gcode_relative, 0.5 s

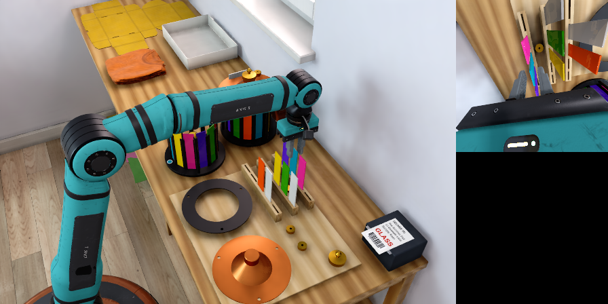R 780 -81 151, 0 0 -100, -99 16 0, 24. Camera 84 -806 1072, 39 62 -68, 83 -56 -3

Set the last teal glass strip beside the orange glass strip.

G91 G1 X0.1 Y1.6 Z0.0 A0.0 B0.0 C0.5 S0.0
